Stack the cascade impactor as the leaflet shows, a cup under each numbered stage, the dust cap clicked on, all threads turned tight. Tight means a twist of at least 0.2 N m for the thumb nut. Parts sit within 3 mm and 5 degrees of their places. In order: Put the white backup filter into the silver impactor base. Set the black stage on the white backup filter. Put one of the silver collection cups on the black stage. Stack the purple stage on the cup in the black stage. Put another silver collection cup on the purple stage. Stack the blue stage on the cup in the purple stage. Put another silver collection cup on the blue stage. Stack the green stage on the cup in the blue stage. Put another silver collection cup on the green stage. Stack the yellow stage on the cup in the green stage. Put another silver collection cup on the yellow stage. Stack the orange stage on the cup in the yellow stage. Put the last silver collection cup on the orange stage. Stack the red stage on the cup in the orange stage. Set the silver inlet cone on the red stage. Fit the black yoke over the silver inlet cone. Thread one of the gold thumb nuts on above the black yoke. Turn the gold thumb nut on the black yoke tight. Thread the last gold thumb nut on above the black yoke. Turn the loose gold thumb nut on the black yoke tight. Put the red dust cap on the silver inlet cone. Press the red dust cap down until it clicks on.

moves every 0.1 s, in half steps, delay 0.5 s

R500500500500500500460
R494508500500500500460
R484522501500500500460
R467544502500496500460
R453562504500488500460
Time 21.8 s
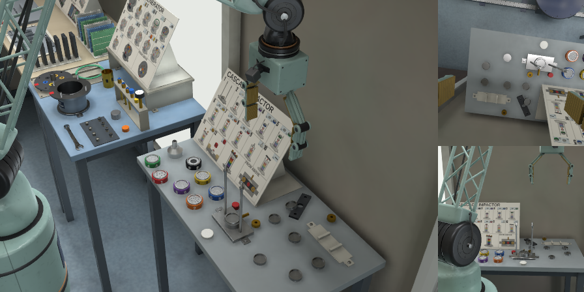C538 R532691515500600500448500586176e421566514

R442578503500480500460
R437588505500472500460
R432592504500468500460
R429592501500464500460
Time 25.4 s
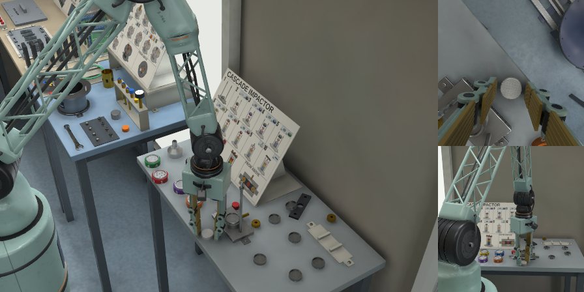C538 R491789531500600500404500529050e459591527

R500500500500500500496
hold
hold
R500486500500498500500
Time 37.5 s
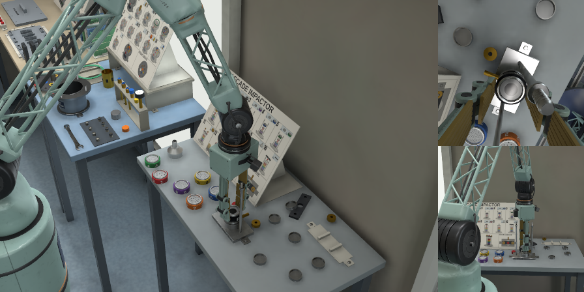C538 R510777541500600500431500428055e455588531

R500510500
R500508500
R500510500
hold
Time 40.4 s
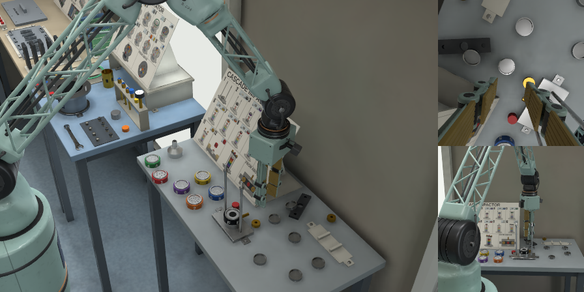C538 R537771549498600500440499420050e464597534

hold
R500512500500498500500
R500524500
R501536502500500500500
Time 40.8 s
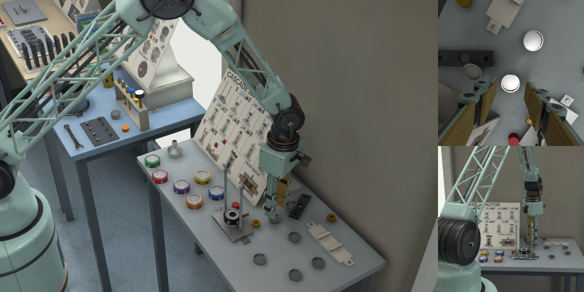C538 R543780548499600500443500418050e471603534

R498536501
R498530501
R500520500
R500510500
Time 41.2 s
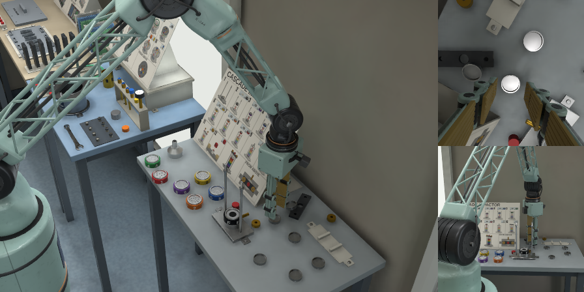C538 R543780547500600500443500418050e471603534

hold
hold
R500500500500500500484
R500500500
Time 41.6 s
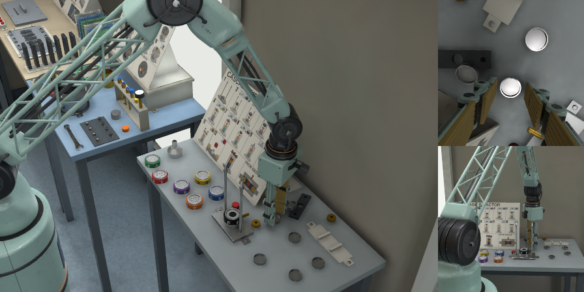C538 R543788548500600500443500418050e475608535

hold
hold
hold
hold
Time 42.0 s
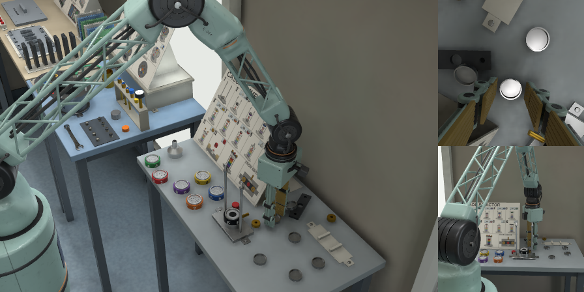C538 R543789548500600500443500418050e475608535

R498486501500500500496
R496470501
R482454508500506500500
R466446513500510500500
R443444514500516500500
R428446510501520502500
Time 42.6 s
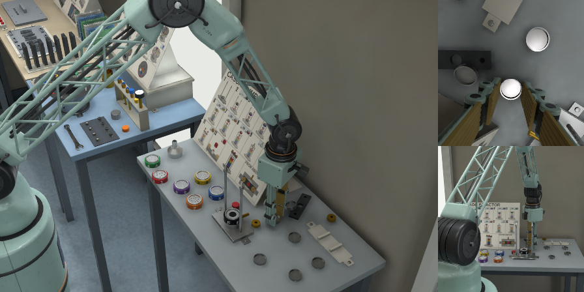C538 R543789548500600500443500418037e475608535

R418458505499516503500
R418470498499510504500
R428482485
R439492473
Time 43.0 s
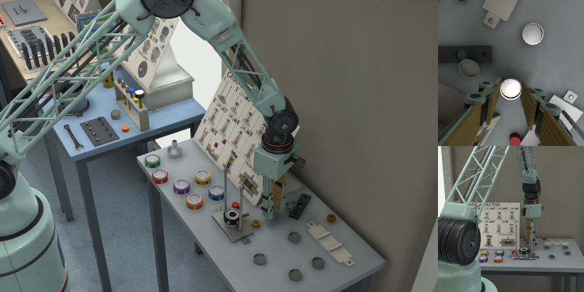C538 R539781549501600500440501420037e469602535

R451500465
R461508462
R474514470
R484518482
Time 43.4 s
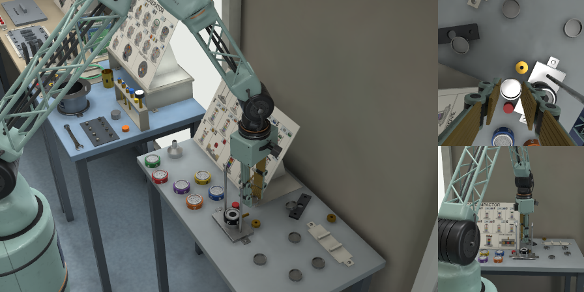C538 R523771550502600500431501427037e456589536

R493514492
hold
hold
hold
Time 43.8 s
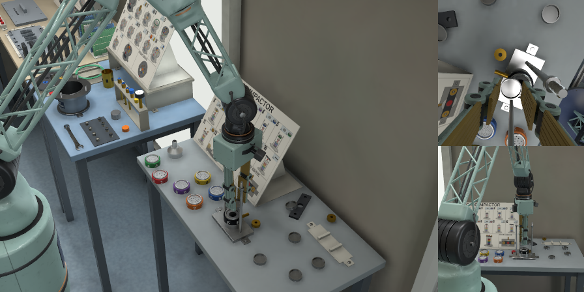C538 R512771544501600501431501428037e451585532

R500508500
R500514500
R501514502
R500510500
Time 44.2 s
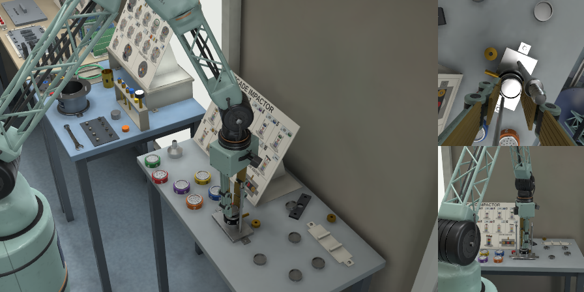C538 R510773541500600500431500428037e453586531

R500508500
R500510500
hold
hold
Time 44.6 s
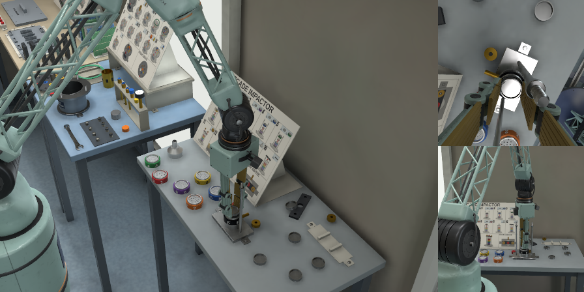C538 R510775541500600500431500428037e454587531

R500502500500500500512
hold
hold
hold
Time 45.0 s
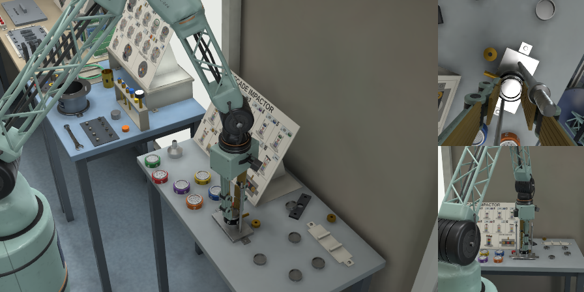C538 R510777541500600500431500428037e455588531

hold
hold
R500496500
R498486501
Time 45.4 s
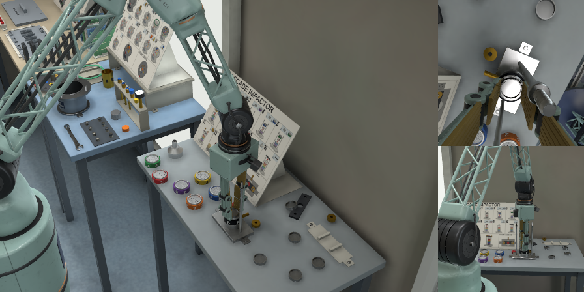C538 R510777542500600500431500428045e455588532

R495474504
R484470516500496500500
R471474528500492500521
R461484537500486500500
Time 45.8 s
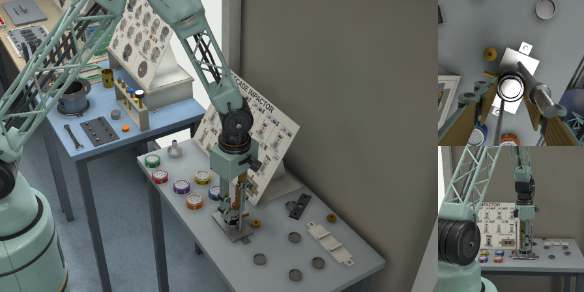C538 R510777541500600500431500428049e455588532

R454492542500484500500
R454500542501482502500
R452502542501480502500
R454508542501480502500
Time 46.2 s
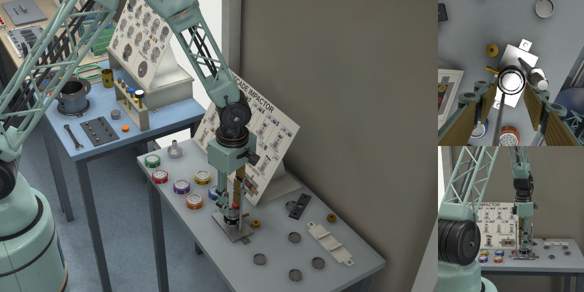C538 R508772544500600500432500426049e451585532

R451514545501478502500
R447516552501476502500
R440516563501474502500
R432514571503472501500
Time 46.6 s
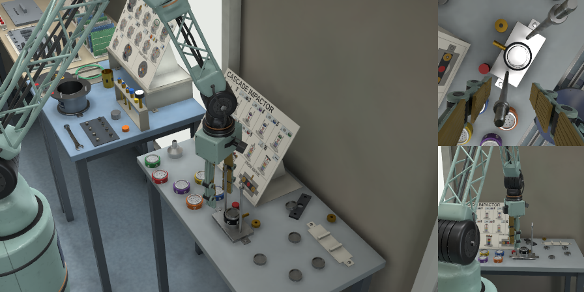C538 R498770552501600500442500419070e445582537

R427512575503474501500
R430510570503482503500
R436514564
R456518545503498503500
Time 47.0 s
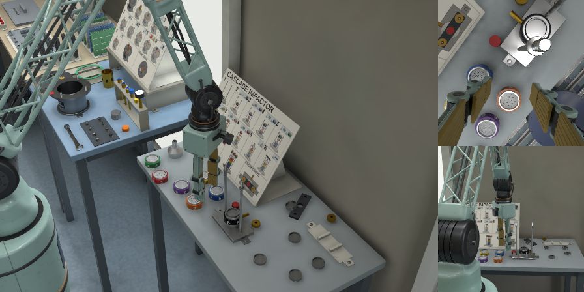C538 R486774564501600499458499409070e441581548

R471520528
R487514511
hold
hold
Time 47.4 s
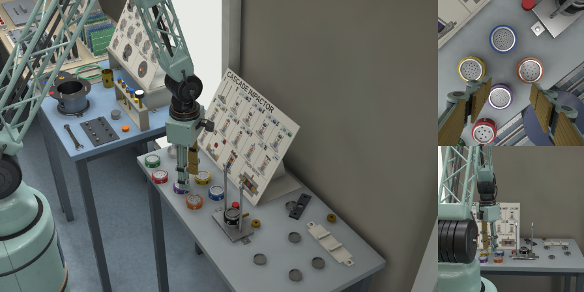C538 R473776578501600499471499404070e436581557

hold
R501512502
R501524502
R501534502
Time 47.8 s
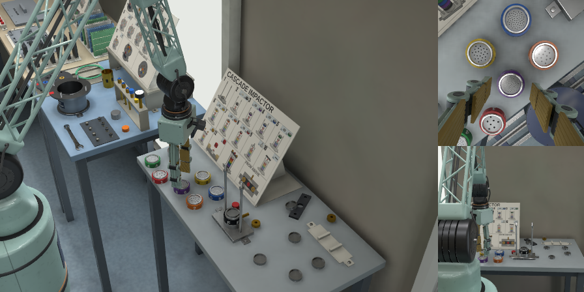C538 R468779583500600500471500404070e436583564

R497534499
R500526500
R500518500
R500508500
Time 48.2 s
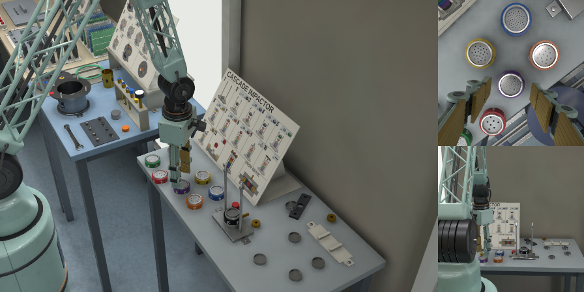C538 R468781583500600500471500404070e436583564

hold
R500500500
R500500500500500500480
hold
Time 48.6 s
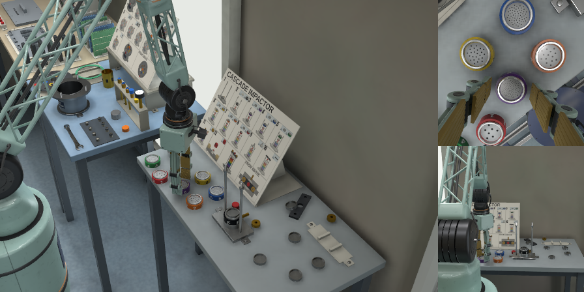C538 R468787583500600500471500404070e442588567

hold
hold
hold
hold
R500484500500500500494
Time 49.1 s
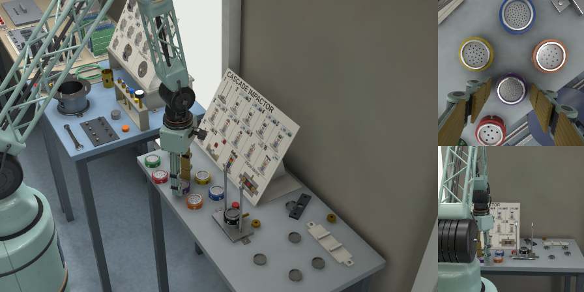C538 R468788583500600500471500404069e443589567

R501468496500502500500
R506450479500508500500
R515444462500516500500
R526442437500524500500
R533452418498530501500
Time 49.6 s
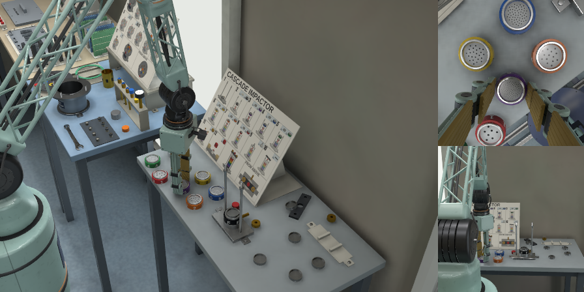C538 R468788583500600500471500404055e443589567

R538466406498534501500
R541476403496536501500
R544486405496534499500
R546494406496530499500
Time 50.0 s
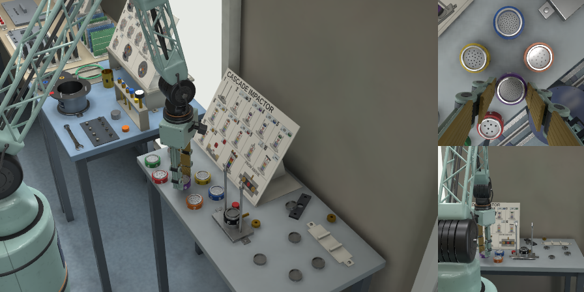C538 R469779579500600501466501406055e437582560

R545498410496522499500
R545502415496514499500
R549502422
R552502431
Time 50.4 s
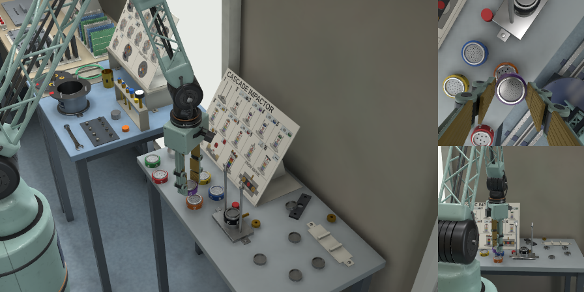C538 R478770558499600502442501419055e436576540

R553498454
R553494481
R552492511
R554494531
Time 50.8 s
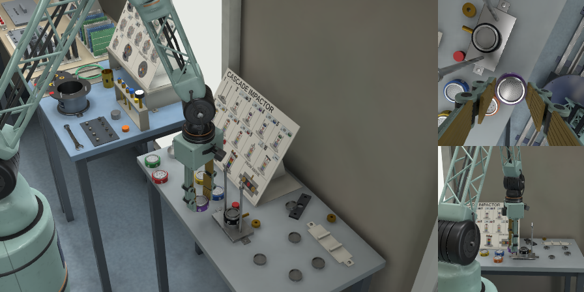C538 R487769540499600502431501428055e441578528

R551502543
R544512541
R532522530
R520524517
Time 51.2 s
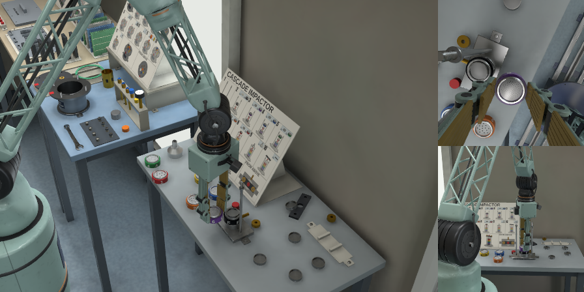C538 R497769532499600502431500428055e444579524

R508516506
R503506501
hold
hold
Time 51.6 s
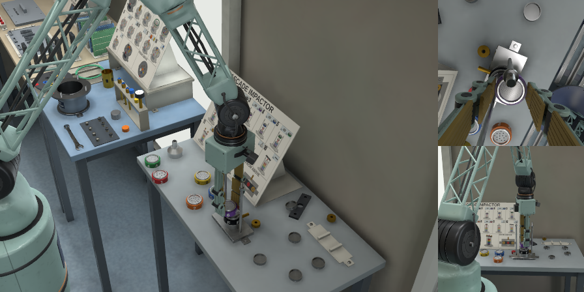C538 R507769539499600499431499428055e449583530

R500506500
R500512500
R500516500
R498512501
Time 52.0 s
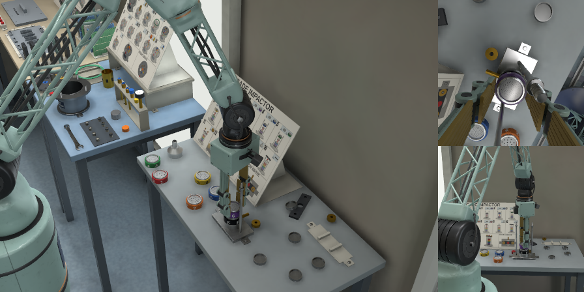C538 R510772541500600500431500428055e452586531

R500510500
R500508500
hold
hold
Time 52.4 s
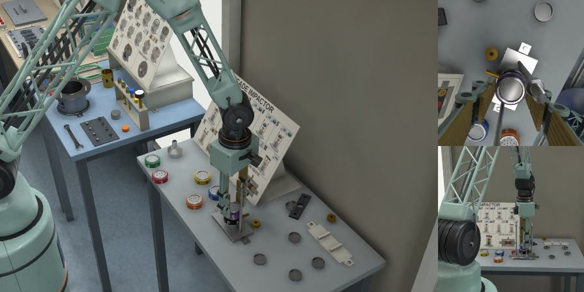C538 R510774541500600500431500428055e453587531

R500502500500500500512
hold
hold
hold
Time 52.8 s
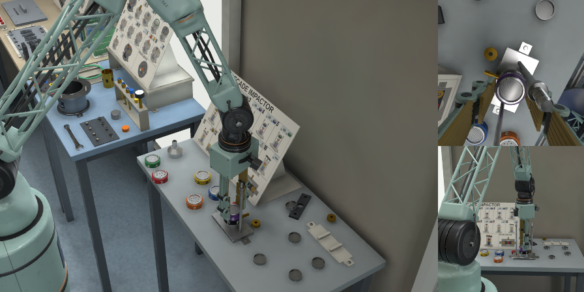C538 R510776542500600500431500428055e454588531

R500496500
R500484500
R502470499
R506460492
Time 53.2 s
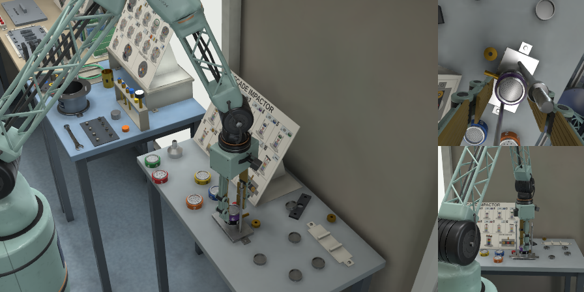C538 R510776542500600500431500428067e455588531

R514460483
R521474468
R530492455500500500483
R531506446
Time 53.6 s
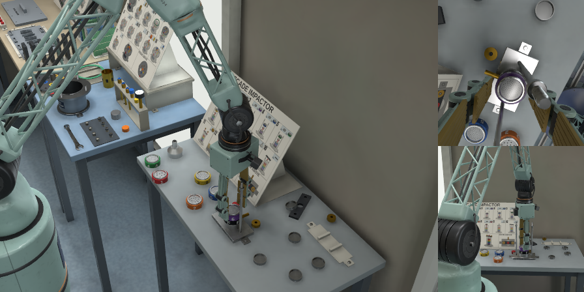C538 R510774541500600500431500428067e454587531

R526512444
R527518445
R530520449
R533520446
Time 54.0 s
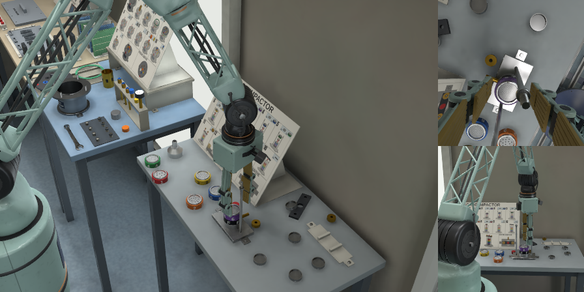C538 R513767537500600500431500428067e450583528

R534522441
R536526434
R534530435
R525532452
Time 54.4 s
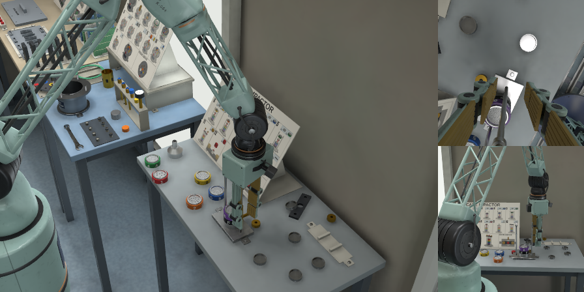C538 R520770524500600501431501428050e456587519

R514530471
R505518488
hold
hold
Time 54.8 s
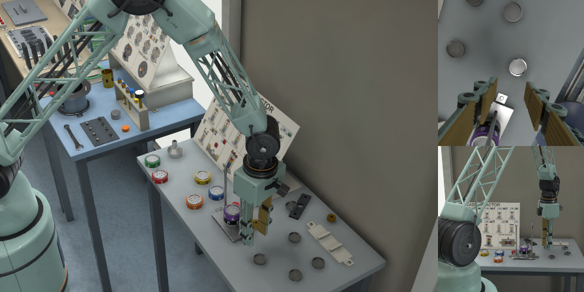C538 R528776511499600501431500428050e462593511

hold
R501512502
R501524502
R501536502
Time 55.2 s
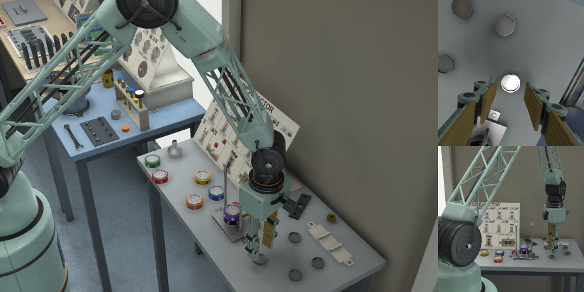C538 R529780507500600501431500428050e466596509

R500538500
R500530500
R500520500
R498508501
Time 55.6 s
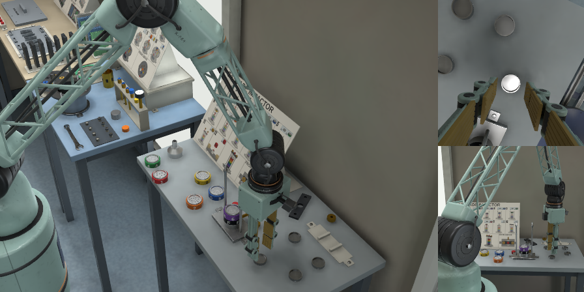C538 R529781507500600500431500428050e466596509

hold
R500500500
R500500500500500500484
hold
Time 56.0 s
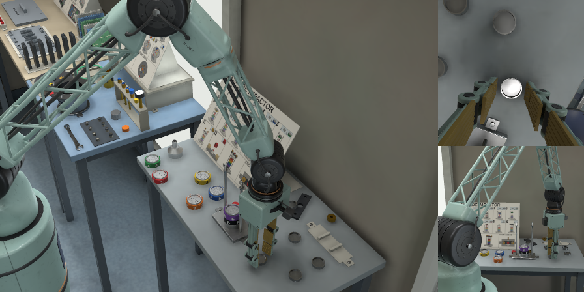C538 R530788507500600500431500428050e471601509

hold
hold
hold
hold
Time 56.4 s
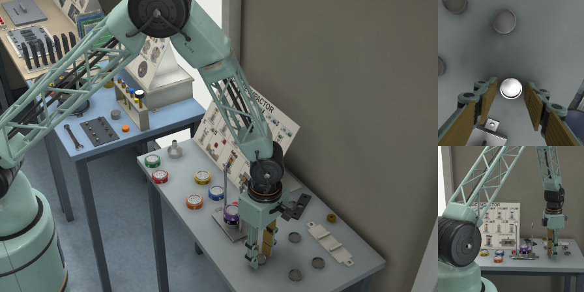C538 R529789507500600500431500428050e471602509

R498486501500500500495
R494470500
R474454504
R452448507
R431448513
R417452517
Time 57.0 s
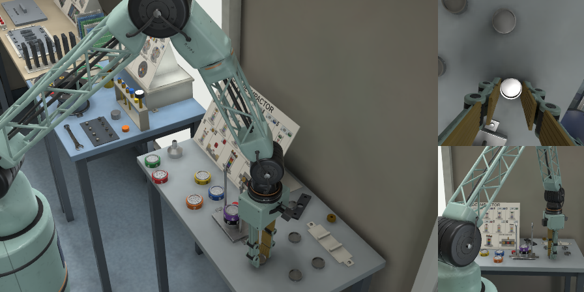C538 R529789507500600500431500428037e471602509

R414460525
R416464533
R428468550
R440472563
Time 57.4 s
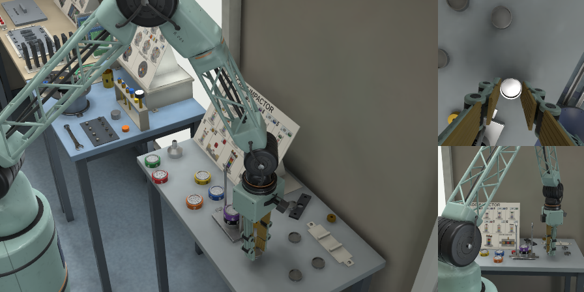C538 R522779508501600500431501428037e460591510

R464476574
R488482577
R514488573
R535494565
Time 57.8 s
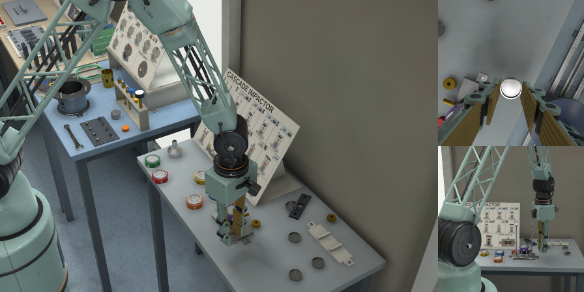C538 R507771513502600500431502428037e450583513

R546502555
R546510546
R537516532
R525520519
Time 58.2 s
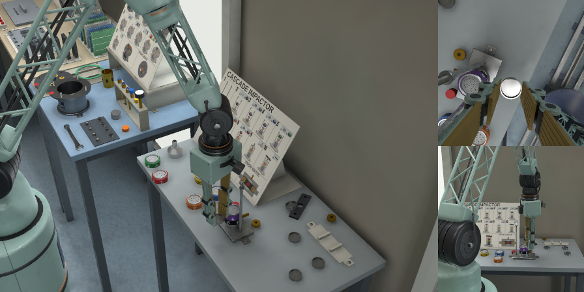C538 R499766527501600499431500428037e442578522

R515516508
hold
R498500501
hold
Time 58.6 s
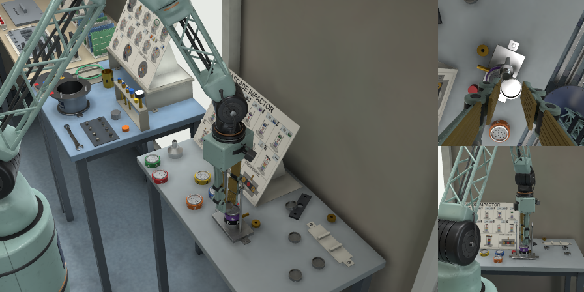C538 R507766539499600499431499428037e446581529

hold
R502508499
R500516500
R501518502
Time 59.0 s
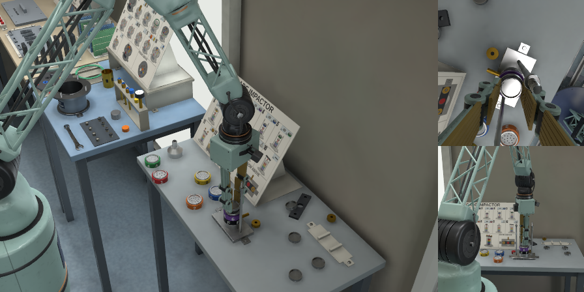C538 R510769541500600500431500428037e449584530

R500514500
R500508500
hold
hold
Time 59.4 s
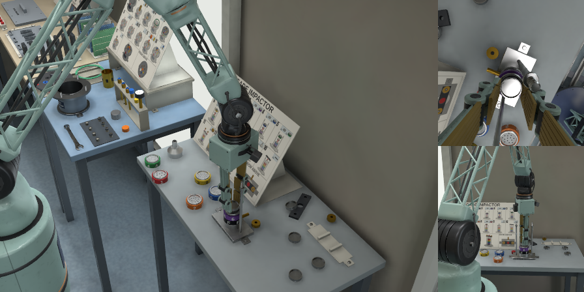C538 R510769542500600500431500428037e450584531

R500502500500500500512
hold
hold
hold
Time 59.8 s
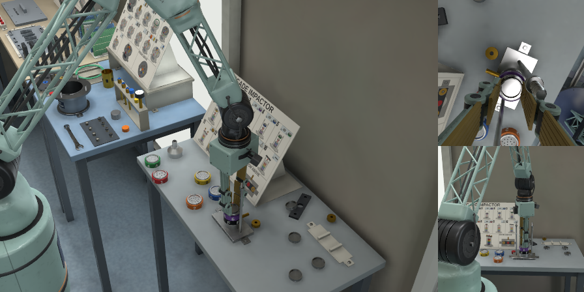C538 R510772542500600500431500428037e452586531

hold
hold
R500490500
R499478503
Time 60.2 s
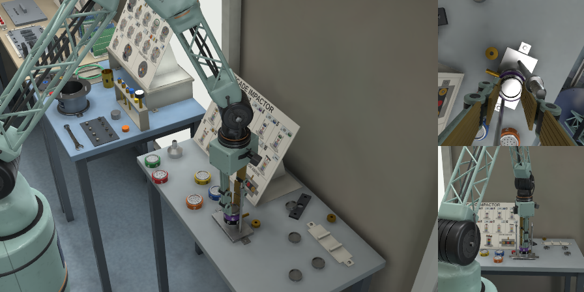C538 R510772542500600500431500428048e452586531

R489470512
R477474526500496500500
R466486540500490500521
R463498549500484500500
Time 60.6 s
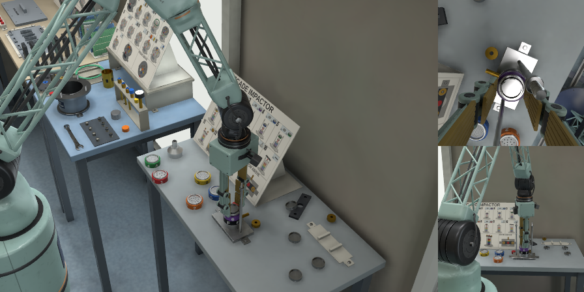C538 R510773542500600500431500428049e452586531

R467510554499478503500
R476520558501476502500
R481524560501474502500
R484524562503474501500
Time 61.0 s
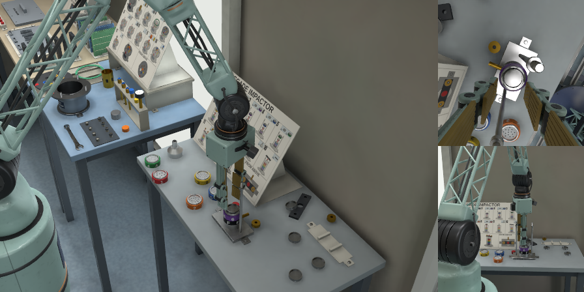C538 R507767545501600500432501426049e447582532

R485524567503472501500
R487528573503472501500
R492532568502478499500
R496532547502488499500
